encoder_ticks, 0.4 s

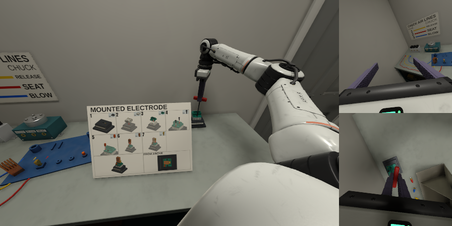R joints 116 69 -104 62 -87 104 149, 455 -582 1079, 0 0 -100, -39 92 0, 15. L joints 9 74 60 129 -111 94 7, 399 490 1341, 94 21 -27, 11 -93 -34, 128. Torso joints 386. Base. Head -42 34. Camera 136 -59 1374, 62 -55 -56, -67 -74 0
3370,2829,869,2750,1058,3231,3747,15,2147,2884,2725,3517,791,3116,2126,128,386,0,0,2048,1571,2434

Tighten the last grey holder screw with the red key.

3392,2826,853,2749,1062,3233,3678,0,2147,2885,2725,3517,790,3116,2127,128,386,0,0,2048,1572,2434
